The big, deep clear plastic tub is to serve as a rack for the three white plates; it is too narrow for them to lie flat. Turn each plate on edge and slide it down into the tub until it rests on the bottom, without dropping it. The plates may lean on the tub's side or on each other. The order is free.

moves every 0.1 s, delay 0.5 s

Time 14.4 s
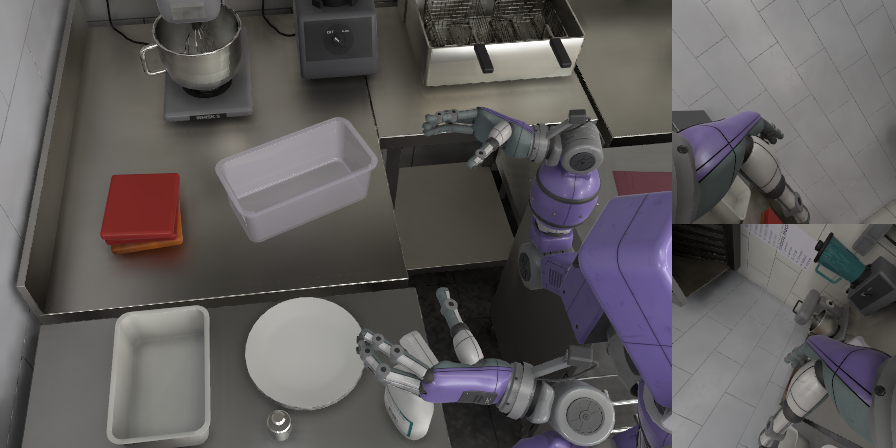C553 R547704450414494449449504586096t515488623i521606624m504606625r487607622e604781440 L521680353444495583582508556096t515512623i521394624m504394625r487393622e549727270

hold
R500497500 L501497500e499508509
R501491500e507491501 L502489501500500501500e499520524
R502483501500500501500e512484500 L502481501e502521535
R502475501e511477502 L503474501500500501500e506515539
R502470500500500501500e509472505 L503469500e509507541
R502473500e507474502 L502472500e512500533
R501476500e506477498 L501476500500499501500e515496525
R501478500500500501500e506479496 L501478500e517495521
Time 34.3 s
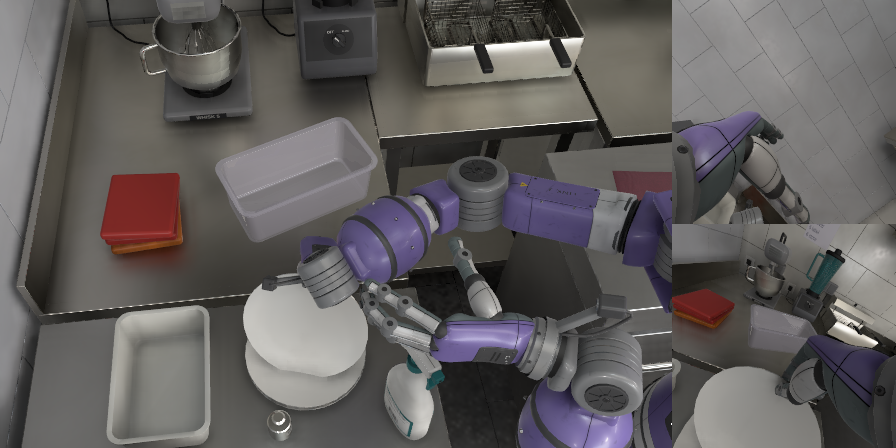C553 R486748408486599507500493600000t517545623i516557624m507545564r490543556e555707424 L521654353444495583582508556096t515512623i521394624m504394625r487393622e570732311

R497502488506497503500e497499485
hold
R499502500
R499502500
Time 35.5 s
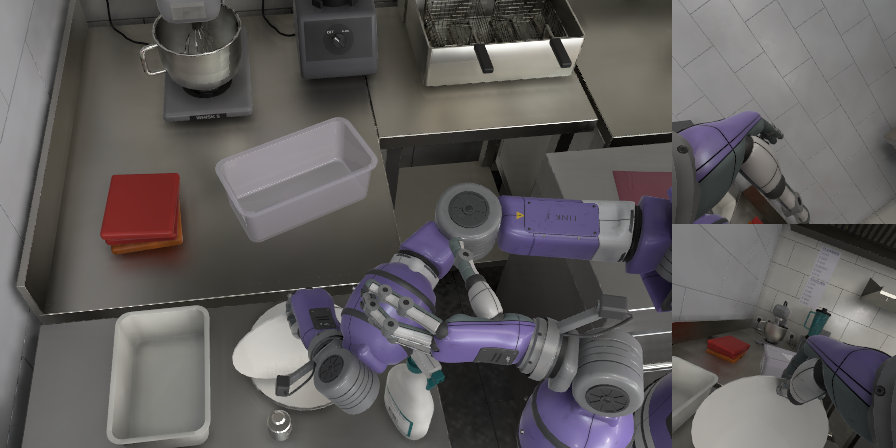C553 R482745389468587538489457590000t515547623i517558625m507545563r490543556e547699403 L521654353444495583582508556096t515512623i521394624m504394625r487393622e570732311

R500505501t501503499i501486495
Ri502485495
Rt502508497i503482493
hold
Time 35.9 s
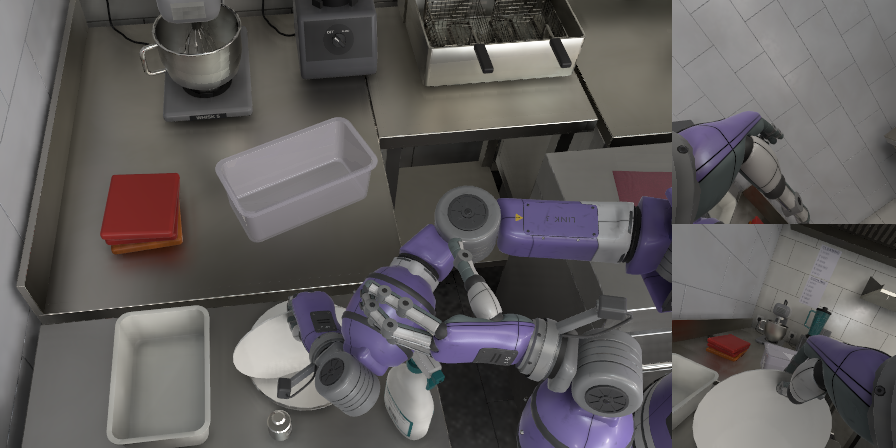C553 R482748389468587538489457590000t517549622i517561625m507545563r490543556e547700403 L521654353444495583582508556096t515512623i521394624m504394625r487393622e570732311

R500498504t502509497
R500488508
R499474514e502482516
R499460518500499501500t502514494i501487495e503472518
R500454520e505469520
R500454522500499500500e507465519
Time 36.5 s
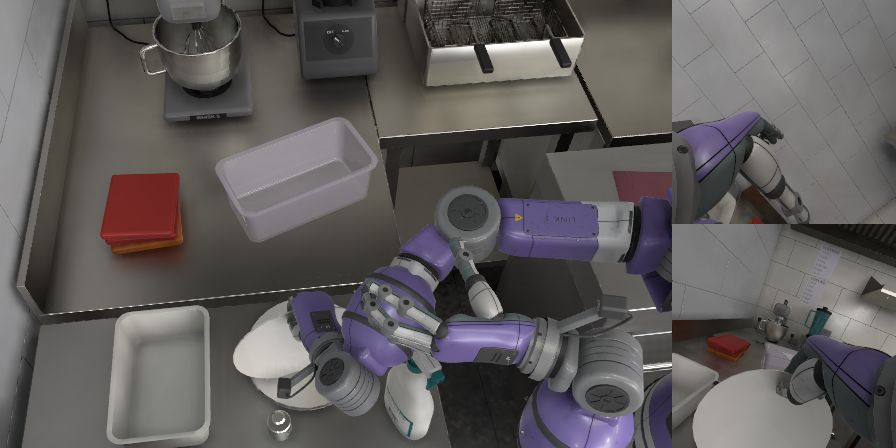C553 R482748389468587538489457590000t517547622i517560625m507545563r490543556e547701403 L521654353444495583582508556096t515512623i521394624m504394625r487393622e570732311

R499459528500499499500e511462521
R498460537500498500500e515464527
R498470546499497500500e519477534
R498479555499496499500e522489540
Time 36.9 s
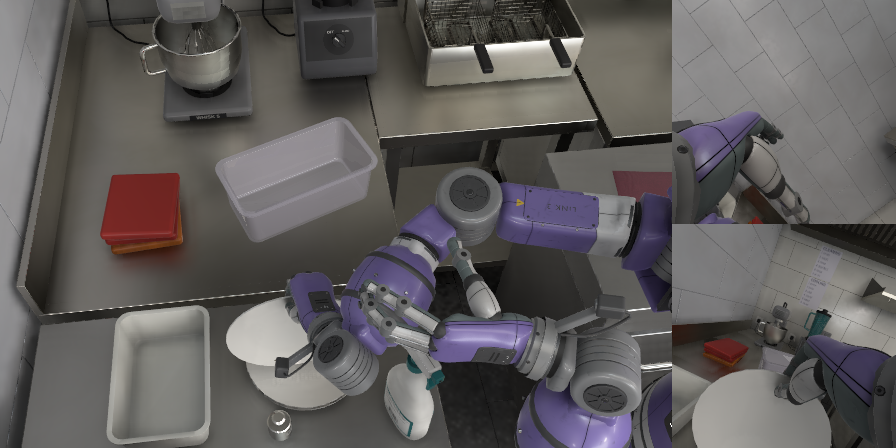C553 R481739394468587537488457590000t517543624i516557624m507545563r490543556e548694409 L521654353444495583582508556096t515512623i521394624m504394625r487393622e570732311

R497485560500496500500e525495541
R497491563500496500500e526500539
R497493564500495500500
R498493564500495500500
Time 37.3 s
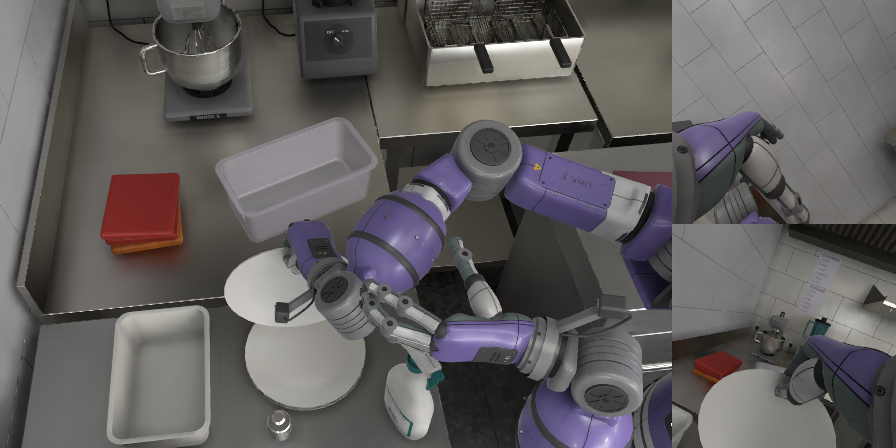C553 R481721406467587536486457589000t517544624i516557624m507545563r490543555e552679419 L521653353444495583582508556096t515512623i521394624m504394625r487393622e570732311

R498496564500496500500
R497497565500496501500
R497499565500496501500
R497500565500496500500e517506515
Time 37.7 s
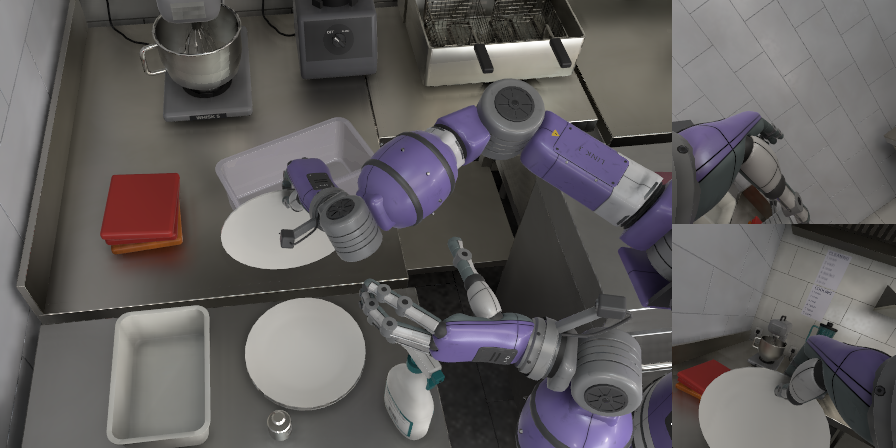C553 R479714431466588533481459589000t517544624i516557624m507545563r490543555e562676436 L521654353444495583582508556096t515512623i521394624m504394625r487393622e570732311

R497500563499497500500e512505510
R497499563499497501500e507504506
R497500560500497501500e502504502
R497499556501497501500e496503497
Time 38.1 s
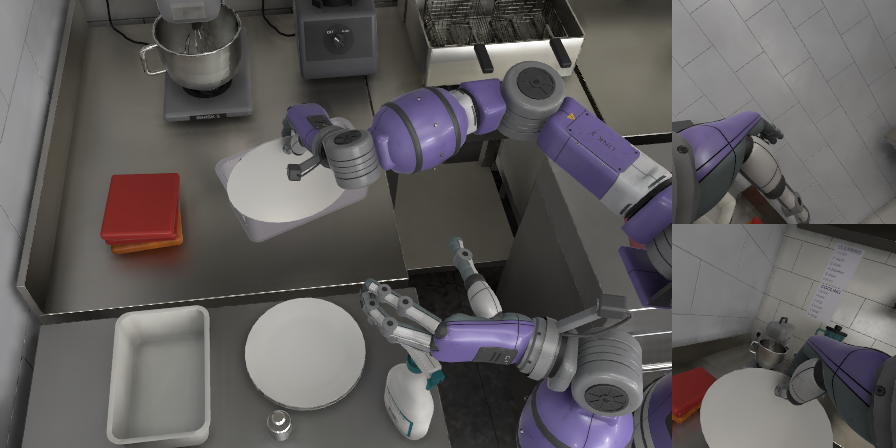C553 R478713458464588531475459588000t517544624i516557624m507545563r490543555e573680448 L521654353444495583582508556096t515512623i521394624m504394625r487393622e570732311

R498501544501497500500
R498498531500498501500
R498498515
hold
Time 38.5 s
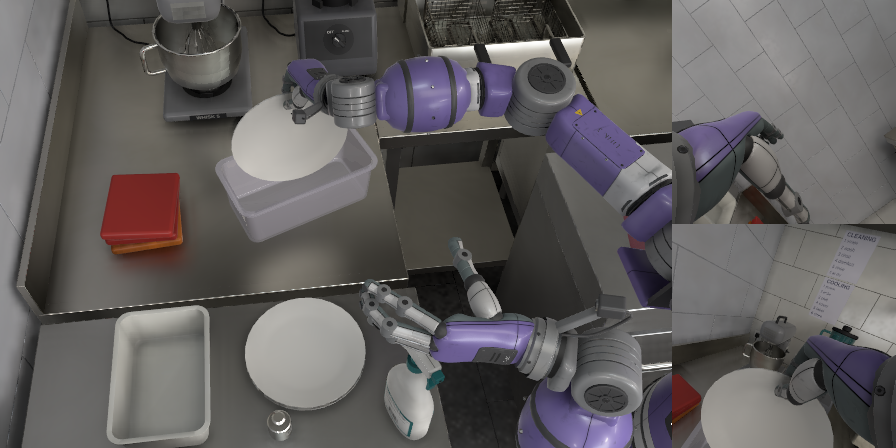C553 R477714486463589527470461587000t517544624i516557624m507545563r490543555e578682453 L521654353444495583582508556096t515512623i521394624m504394625r487393622e570732311

hold
hold
hold
hold
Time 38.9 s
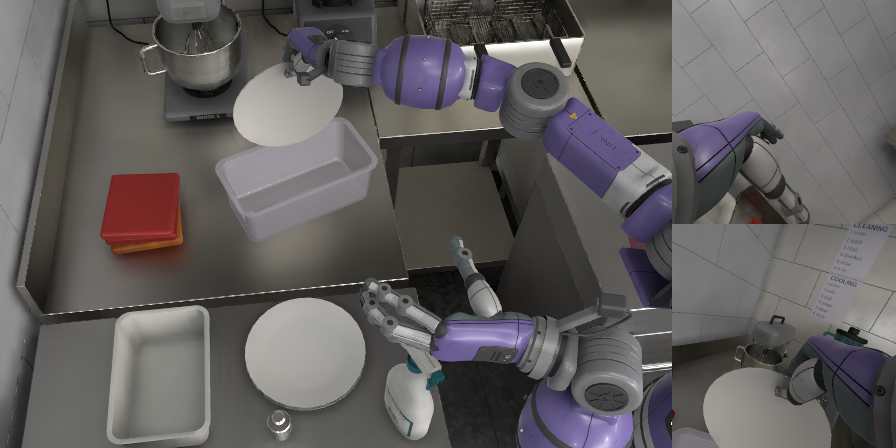C553 R476714506462589526467461586000t517544624i516557624m507545563r490543555e576684451 L521654353444495583582508556096t515512623i521394624m504394625r487393622e570732311

R500499499
Rt501515494
R500499499
hold
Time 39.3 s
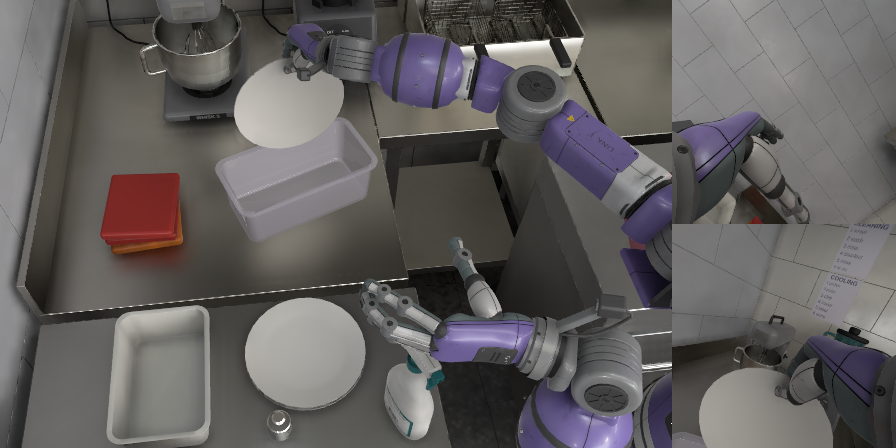C553 R476714507462589526467461586000t517544624i516557624m507545563r490543555e575684450 L521654353444495583582508556096t515512623i521394624m504394625r487393622e570732311

hold
R500498502500495500500
R499500504500490500500
R500511505500490500500
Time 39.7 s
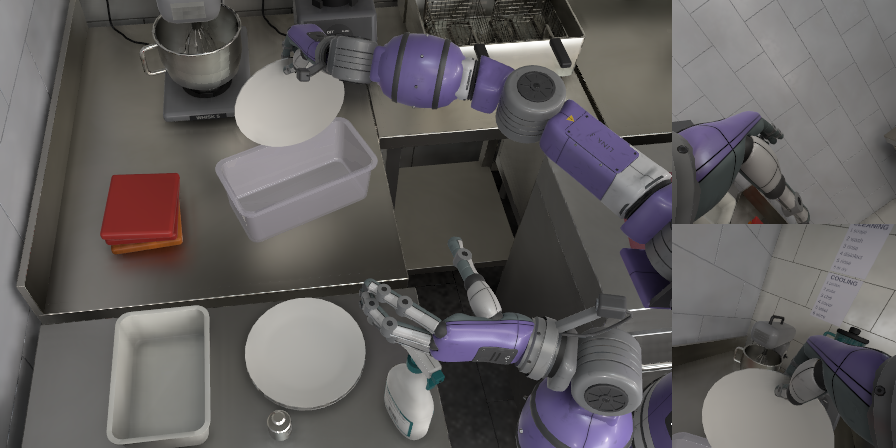C553 R476714507462589526467460586000t517544624i516557624m507545563r490543555e575684450 L521654353444495583582508556096t515512623i521394624m504394625r487393622e570732311

R499523504500492500500
R499531502
R500534501
R500534501
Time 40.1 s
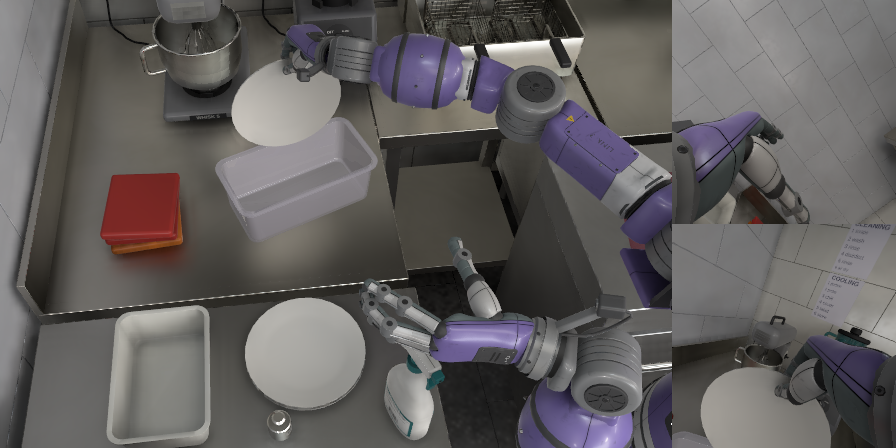C553 R475714507461589525464461585000t517544624i516557624m507545563r490543555e575684451 L521654353444495583582508556096t515512623i521394624m504394625r487393622e570732311

R500532502
R499529502
R499526503
R499521502
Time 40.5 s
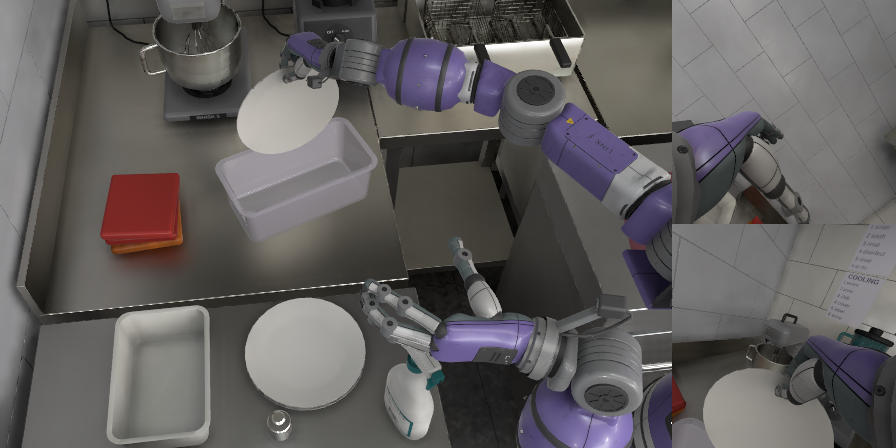C553 R475723509459589520455461580000t516544624i516557624m507545563r490543555e576688452 L521654353444495583582508556096t515512623i521394624m504394625r487393622e570732311

R500518502
R500513502
R500510502
hold
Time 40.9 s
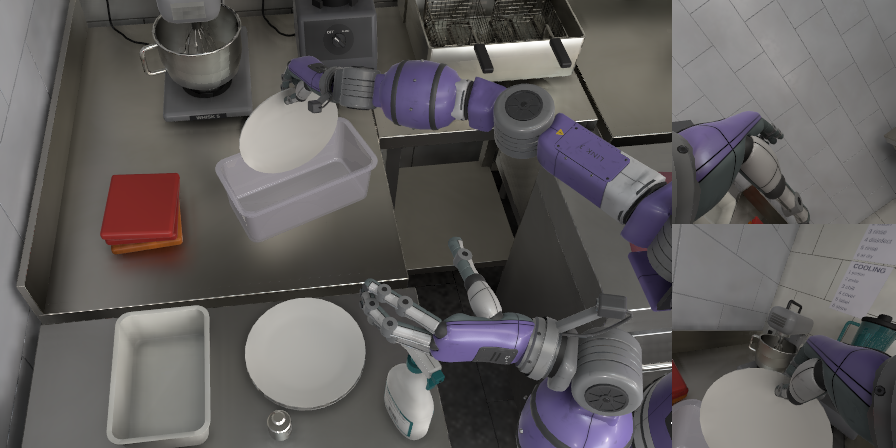C553 R474737510459589520455461580000t516544624i516557624m507545563r490543555e574695450 L521654353444495583582508556096t515512623i521394624m504394625r487393622e570732311

R500500500
hold
hold
hold
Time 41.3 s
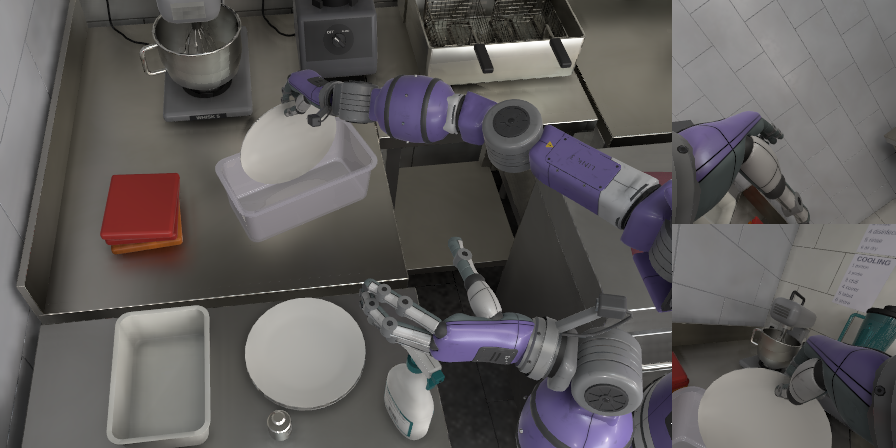C553 R474745511459589520455461580000t516544624i516557624m507545563r490543555e571700447 L521654353444495583582508556096t515512623i521394624m504394625r487393622e570732311

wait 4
R500499500
R500501500t500516493i502488495
R500503500
R500504500
R500503500
R501503500
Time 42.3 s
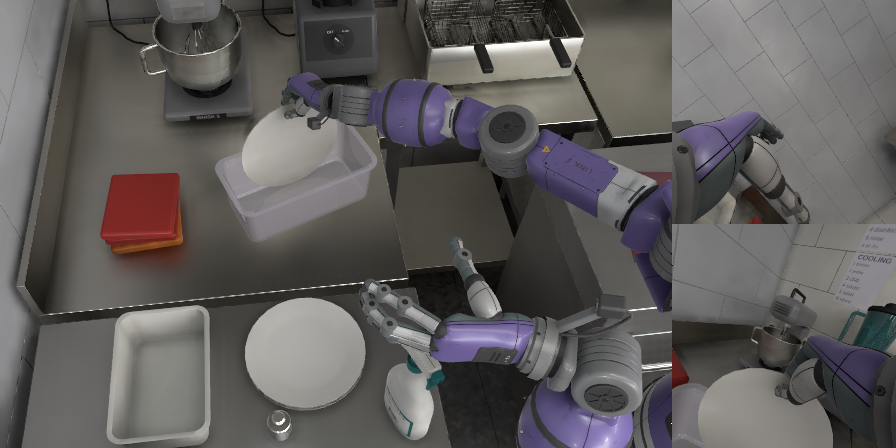C553 R474747511459589520455461580000t516544624i516557624m507545563r490543555e570701446 L521654353444495583582508556096t515512623i521394624m504394625r487393622e570732311

R501504500
R500498500
R500497500t500513494i502486495
R500498501
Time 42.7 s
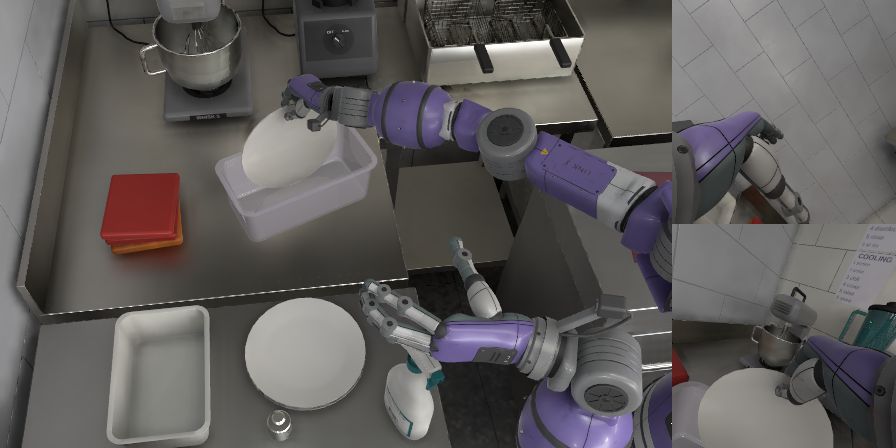C553 R474748511459589520455461580000t516545624i516558624m507545563r490543555e569702446 L521654353444495583582508556096t515512623i521394624m504394625r487393622e570732311

hold
hold
hold
hold
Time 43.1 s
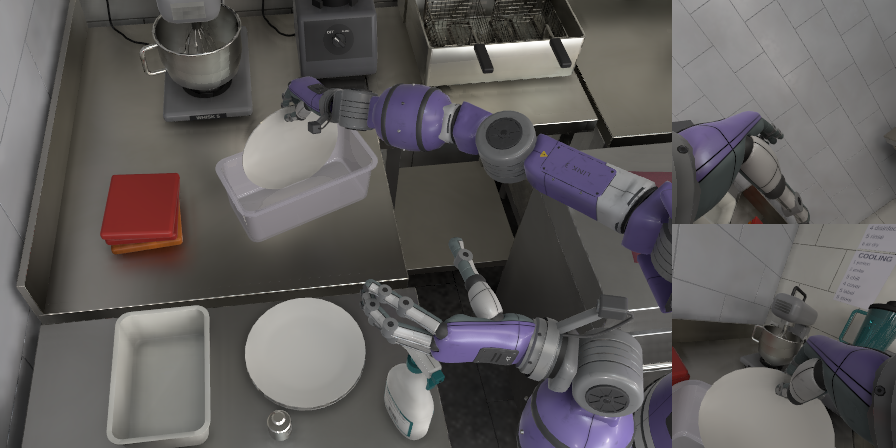C553 R474749511459589520455461580000t516546623i516559625m507545563r490543555e569702445 L521654353444495583582508556096t515512623i521394624m504394625r487393622e570732311

hold
Re501504500
hold
Re502506501
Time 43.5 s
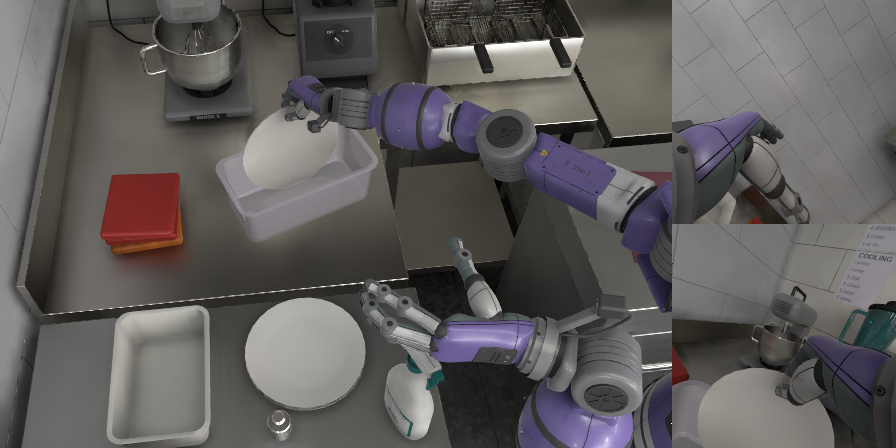C553 R474749511459589520455461580000t516545623i516558625m507545563r490543555e569702445 L521654353444495583582508556096t515512623i521394624m504394625r487393622e570732311

hold
hold
R500498500501499501500e501506501
Re501508501
R500499500500500500500
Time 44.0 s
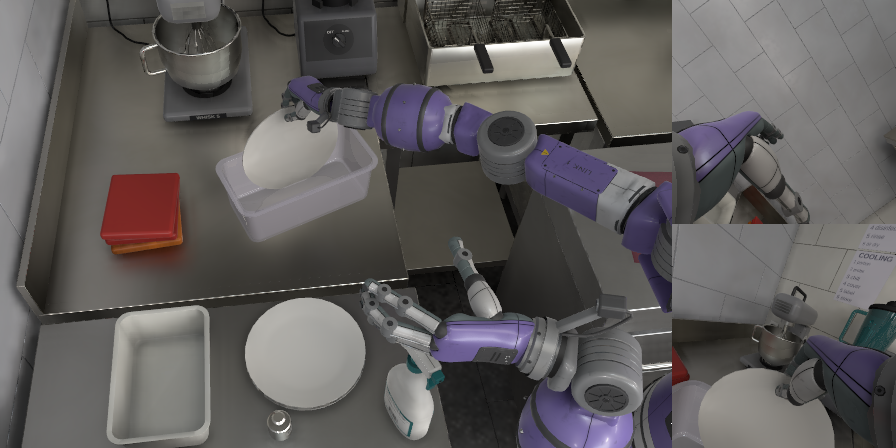C553 R474749511459589520455461580000t516545623i516558625m507545563r490543555e569703445 L521654353444495583582508556096t515512623i521394624m504394625r487393622e570732311

R500500500t501510496i502492497e499505498
R500500501t500502499i500498499e498504498
R500501502t500499500i500501500e496501496
R499500502t499498500i499501500e491498491
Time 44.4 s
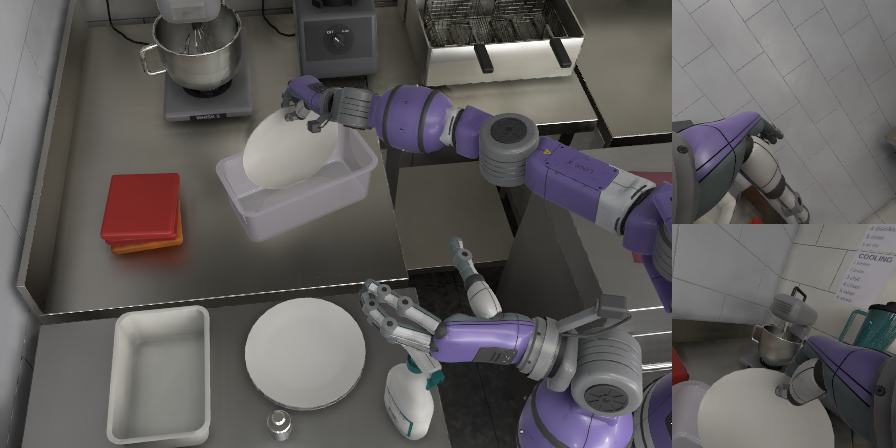C553 R474749511458589520455460580000t516545623i516558625m507545563r490543555e570705445 L521654353444495583582508556096t515512623i521394624m504394625r487393622e570732311

R498501502t500498500i500502500e488497489
R499501502t500498500i500502500e490497490
R499497503t500497500i500504500e492496493
R499487502t500495500m500500502r500499502e497493498
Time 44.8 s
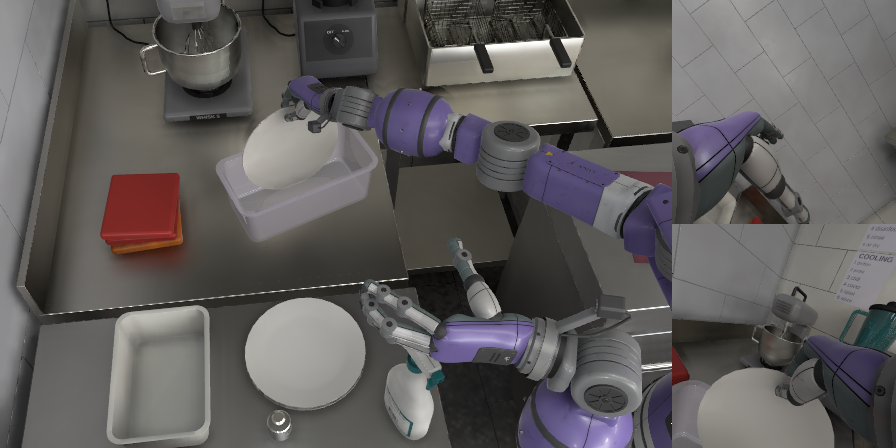C553 R474749511459589520455461580000t516544623i516558625m507545563r490543555e570708445 L521654353444495583582508556096t515512623i521394624m504394625r487393622e570732311

R499479501500502500500t500494500i500501500e503491506
R499468500499506499500i500498500r500499502e502485506
R500467496497509497500t500496500m500500502r500499503e499482502
R502473486495511496500t499497500i499499500r500499505
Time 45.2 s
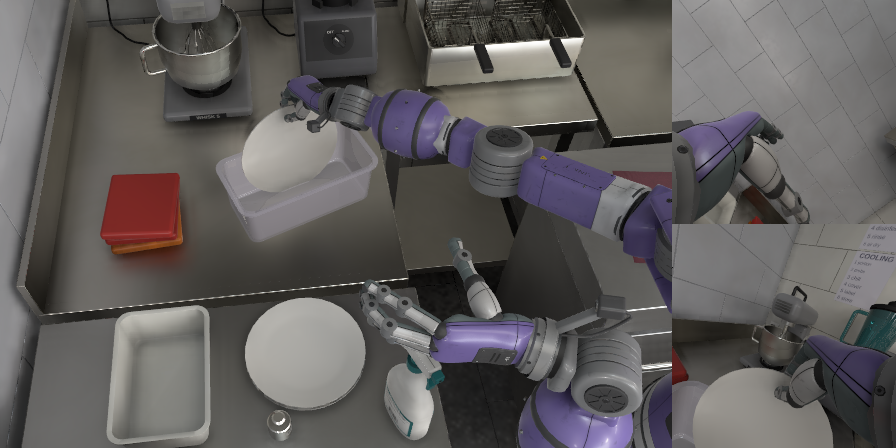C553 R473750512459589520455461580000t516541624i516560625m507545563r490543555e566707441 L521654353444495583582508556096t515512623i521394624m504394625r487393622e570732311

R504481476493512495500t499497501m500498505r500499506
R507488468492511495500m500499504r500499505
R509496455490510494500i500501501r500499504
R512504443488510493500m500500502
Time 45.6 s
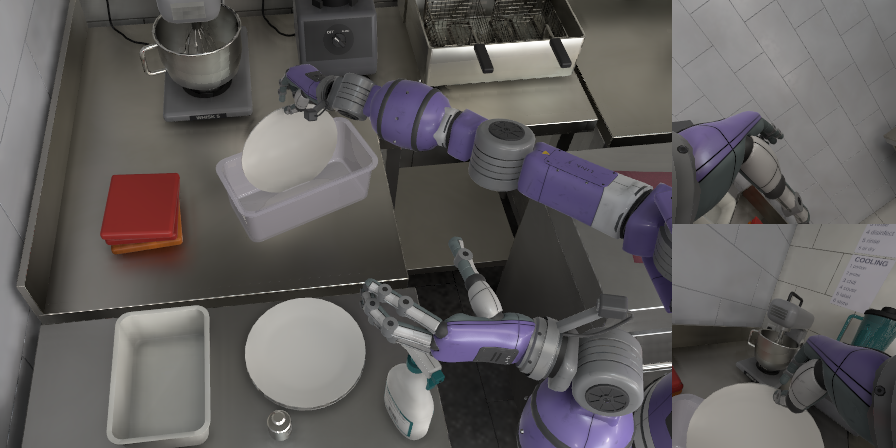C553 R473741513460589521458461582003t516535624i516563625m507545565r490542557e566702442 L521654353444495583582508556096t515512623i521394624m504394625r487393622e570732311

R513507439487510492500m499500502r500500501
R514508437486509492500m499500502e498498499
R513510437485509492500m500500502
R513514439485510492500m500500502
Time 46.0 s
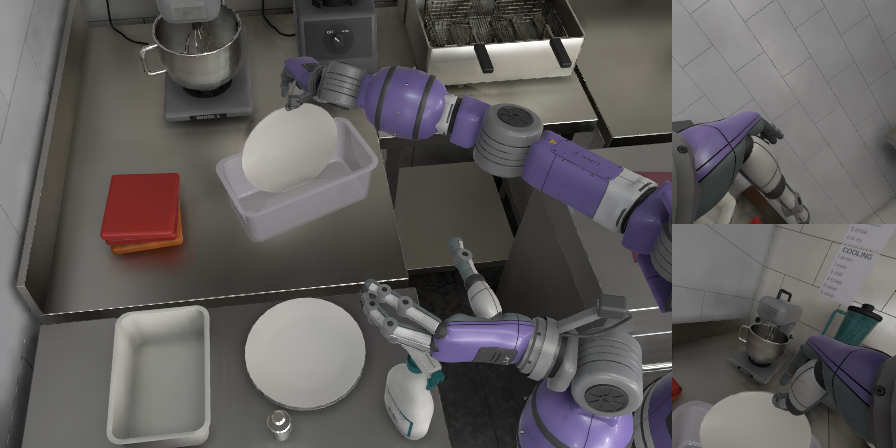C553 R475732504469593519470472591006t515532624i515562625m507543569r490541564e568698445 L521654353444495583582508556096t515512623i521394624m504394625r487393622e570732311

R512521440485510493500m500500502e491505491
R511528446485510494500m500500502e492507492
R511537451484510494500
R510543457485510495500
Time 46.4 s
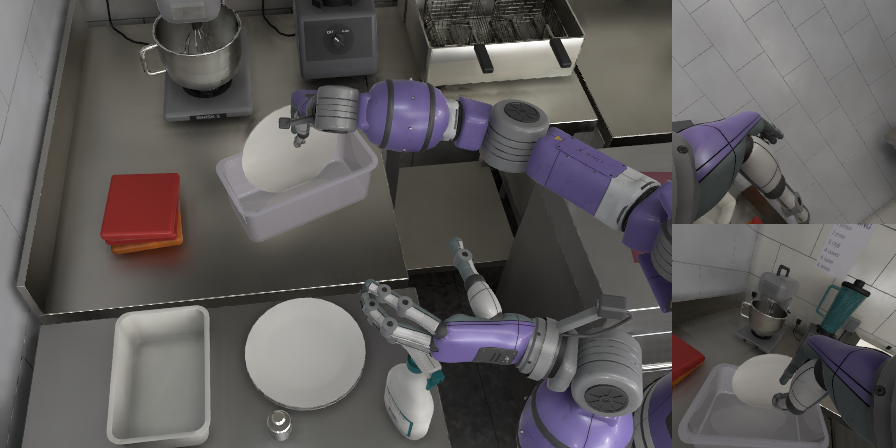C553 R481734479480598506482490598007t515531625i515563626m506543571r490540566e571698447 L521654353444495583582508556096t515512623i521394624m504394625r487393622e570732311

R508548462486509497500
R508550467486509498500
R508552470486509498500
R507552475487509498500
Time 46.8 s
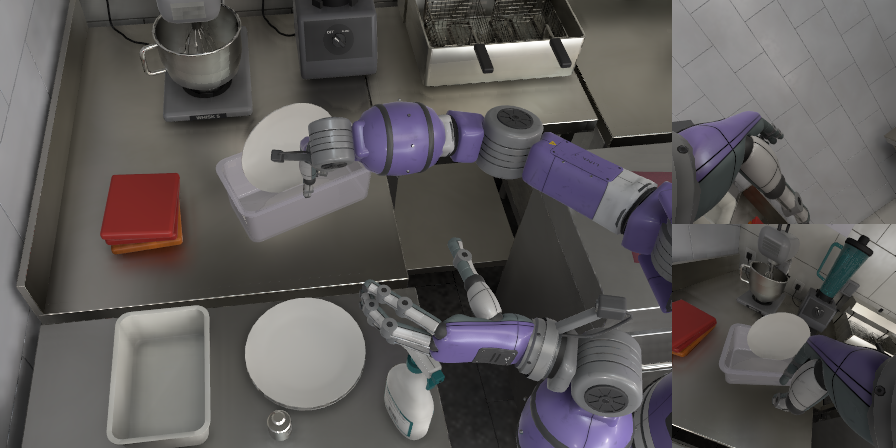C553 R486742454488599488496512599007t515531625i516563626m506543574r490540566e568700445 L521654353444495583582508556096t515512623i521394624m504394625r487393622e570732311

R504549482487507499500
R503545490487506501500
R502533497489504501500
R501522501493502501500
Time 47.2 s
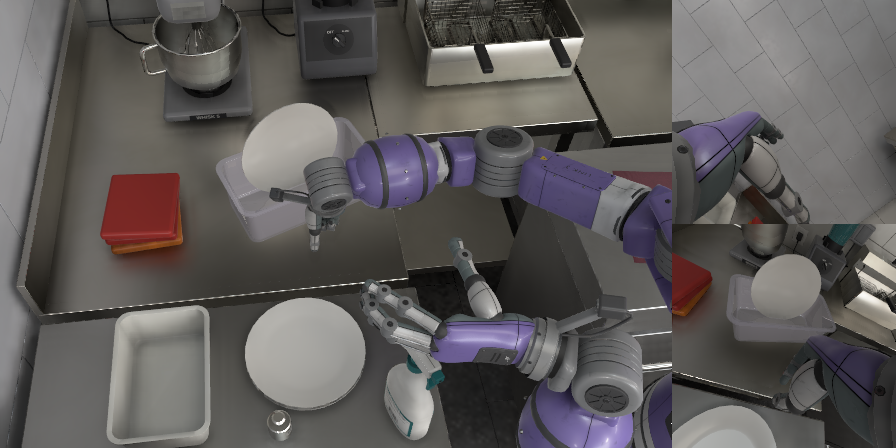C553 R490761437490595470511531594007t515531625i516563626m506543574r490540566e567709441 L521654353444495583582508556096t515512623i521394624m504394625r487393622e570732311

R500510501496501501500
hold
hold
hold
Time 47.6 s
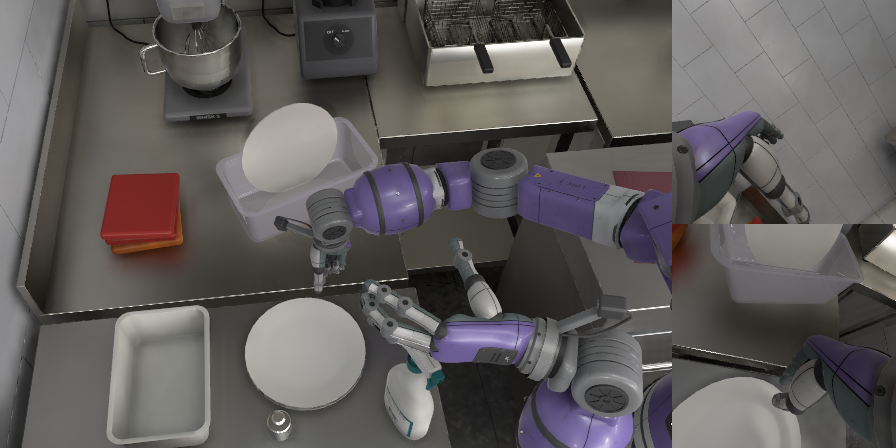C553 R492782428487588453521548585007t515531625i516563626m506543574r490540566e567718438 L521654353444495583582508556096t515512623i521394624m504394625r487393622e570732311

R499508499
R498516497
R497518494
R497513493
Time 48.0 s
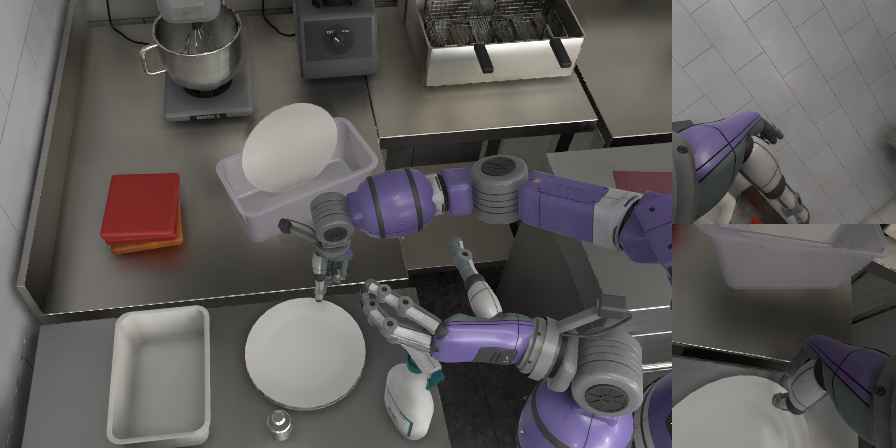C553 R492788428485584447523555581007t515531625i516563626m506543574r490540566e568721438 L521654353444495583582508556096t515512623i521394624m504394625r487393622e570732311

R498506492
R498502493
R498500495
hold
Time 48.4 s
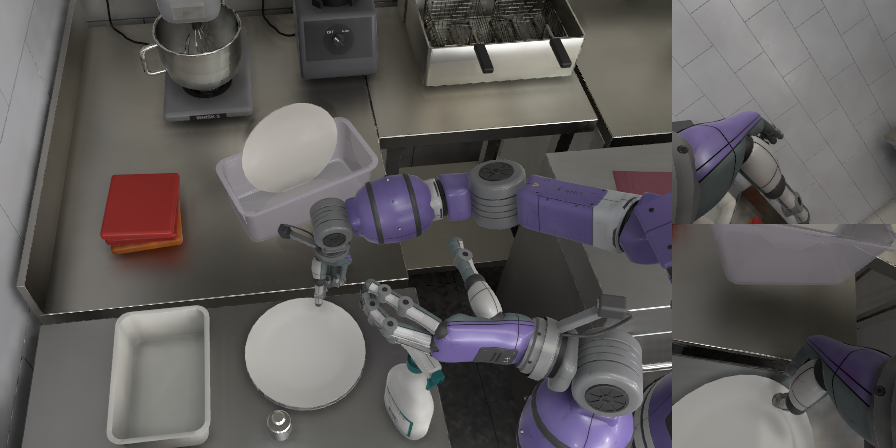C553 R492792427485584447523555581007t515531625i516563626m506543574r490540566e568722436 L521654353444495583582508556096t515512623i521394624m504394625r487393622e570732311

hold
Ri500498499
hold
Rt500506500
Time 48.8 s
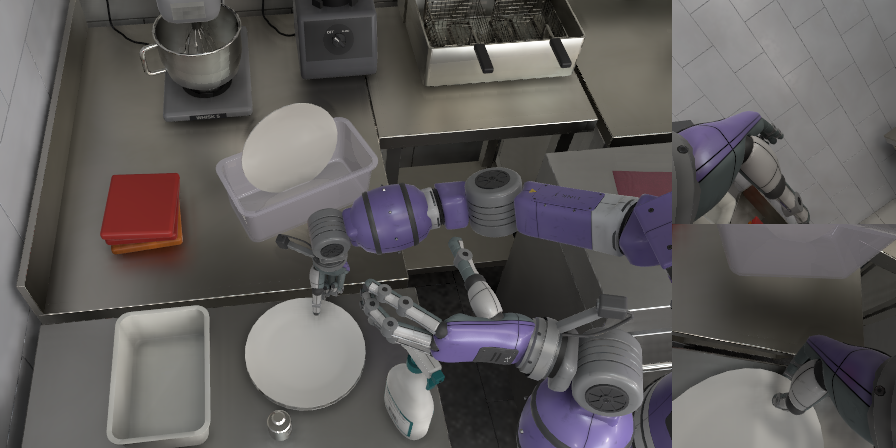C553 R491794424485584448523554581007t515531625i515564626m506543574r490540566e566724433 L521654353444495583582508556096t515512623i521394624m504394625r487393622e570732311

Rt500507499
Rt501508499
Rt501508499
hold
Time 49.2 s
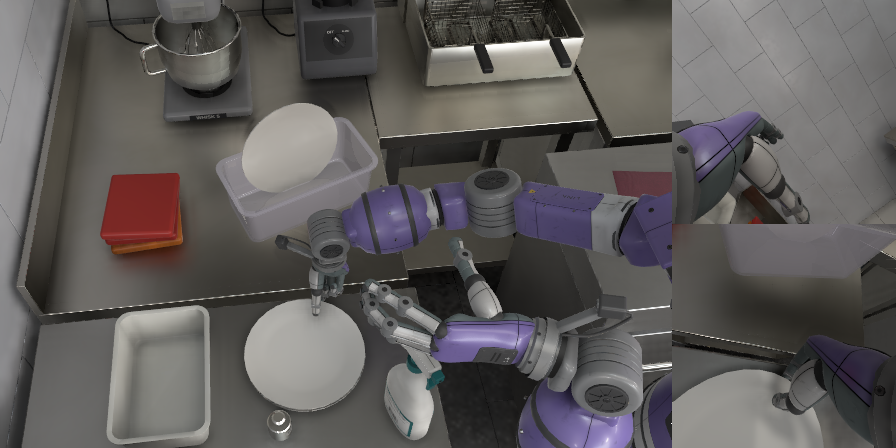C553 R490794424485584448523554581007t515531625i515563626m506543574r490540566e566724433 L521654353444495583582508556096t515512623i521394624m504394625r487393622e570732311

Rt501507499
Rt501508498
Rt500506498
Rt499503498
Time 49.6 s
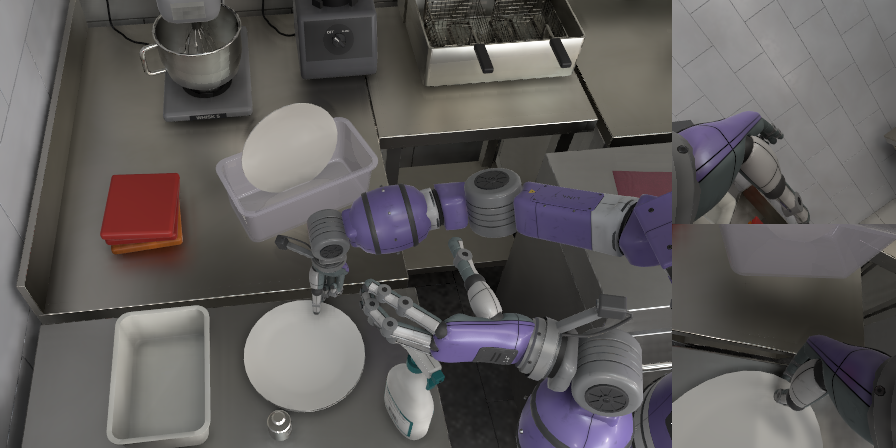C553 R490794424485584448523555581000t515539624i515563625m506543574r490540566e566724433 L521654353444495583582508556096t515512623i521394624m504394625r487393622e570732311

Rt498501499
Rt498500499
Rt499501499
Rt500502499
Rt501496501i500499500
Ri500496500
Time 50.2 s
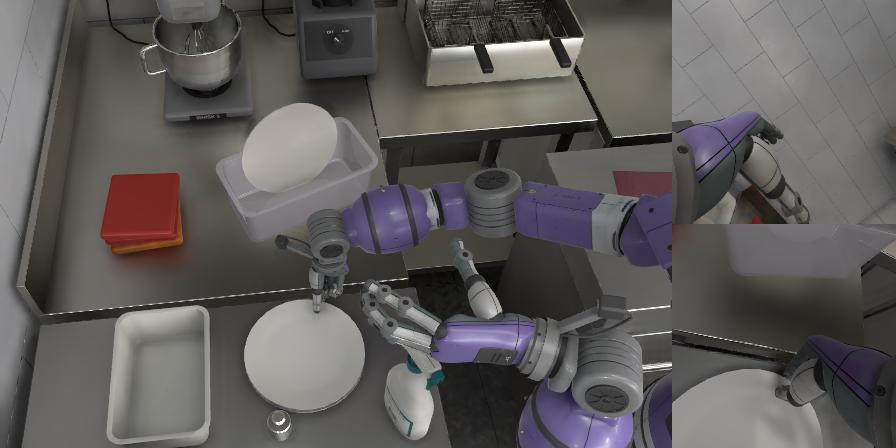C553 R490794423485584447523555581000t515543623i515563625m506543574r490540566e566724433 L521654353444495583582508556096t515512623i521394624m504394625r487393622e570732311

hold
Ri500496500
R500500499t501507498i501494498m500500499
Ri501494498m500500498r500500498
Rt500509498i501493498m500500497
Ri501492498m500500497r500500497
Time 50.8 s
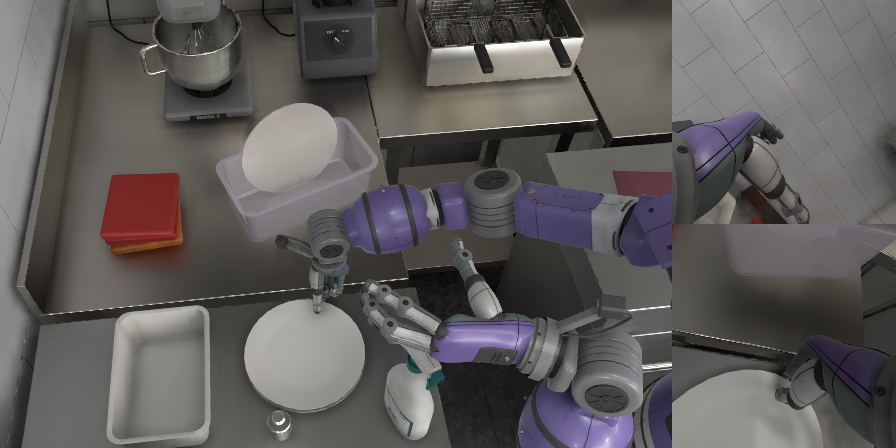C553 R491794424485584448523554581000t515539624i515560625m506543574r490540566e566724433 L521654353444495583582508556096t515512623i521394624m504394625r487393622e570732311

R500499500t501508498i502491497m500500497r500501498
Rt501510497i502489496r500501498
R500499499t501511496i502487495m500500498
R499498499t501512495i502487495r500500499
